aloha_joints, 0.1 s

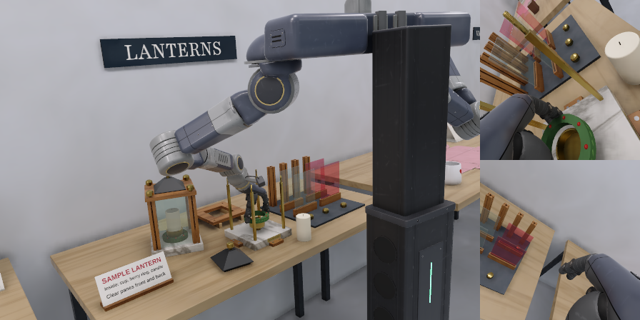R joints 101 61 -39 112 79 -108 -8, 305 -462 414, 0 0 -100, 100 0 0, 96, tips 15 -12 123, 24 105 124, 6 106 125, -10 40 66, -22 39 59. L joints 45 60 -113 86 71 -31 -28, 450 65 80, 9 3 -99, -31 95 0, 82, tips 15 1 125, 23 -97 127, 7 -95 125, -10 -43 56, -22 -42 51. Torso joints 694. Base. Camera -669 716 591, 86 -46 -23, -49 -87 -8
[0.778, 1.052, -1.980, 1.502, 1.241, -0.547, -0.483, 0.86, 0.015, 0.001, 0.125, 0.023, -0.097, 0.127, 0.007, -0.095, 0.125, -0.010, -0.043, 0.056, -0.022, -0.042, 0.051, 1.758, 1.060, -0.681, 1.958, 1.370, -1.883, -0.135, 1.00, 0.015, -0.012, 0.123, 0.024, 0.105, 0.124, 0.006, 0.106, 0.125, -0.010, 0.040, 0.066, -0.022, 0.039, 0.059, 0.694, 0.000, 0.000, 0.000]

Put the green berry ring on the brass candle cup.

[0.775, 1.043, -1.984, 1.489, 1.240, -0.540, -0.491, 0.70, 0.016, -0.010, 0.126, 0.023, -0.096, 0.127, 0.007, -0.085, 0.124, -0.011, -0.042, 0.056, -0.021, -0.041, 0.052, 1.758, 1.060, -0.681, 1.958, 1.370, -1.883, -0.135, 1.00, 0.015, -0.012, 0.123, 0.023, 0.106, 0.124, 0.006, 0.106, 0.125, -0.010, 0.040, 0.066, -0.021, 0.039, 0.059, 0.694, 0.000, 0.000, 0.000]
